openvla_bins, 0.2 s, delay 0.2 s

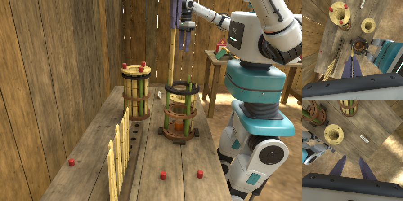R 204 -325 1361, -2 91 41, -44 -38 81, 54. L 94 -302 864, -2 91 42, 91 -16 39, 5. Base. Camera 608, 2 -91 -41

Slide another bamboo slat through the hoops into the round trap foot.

128 128 128 128 128 128 107 127 141 134 128 128 128 0 128 128 128
